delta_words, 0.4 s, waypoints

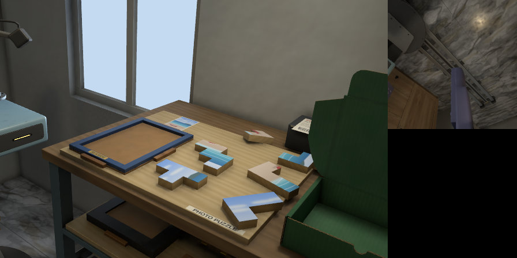R -348 205 578, 5 100 0, 48 -2 -87, 72. Base. Camera 456, 3 38 92, 100 -8 0

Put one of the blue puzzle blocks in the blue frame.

R right 0 B500609498
